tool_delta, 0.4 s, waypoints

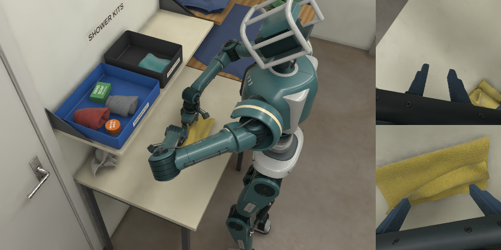R 2 1406 1202, 0 100 -1, -41 -1 -91, 110. L -96 1355 947, -17 99 -2, -6 1 100, 36. Base. Camera 2255, -1 76 65, 100 1 0

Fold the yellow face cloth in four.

R522525504500500500446 B500500500
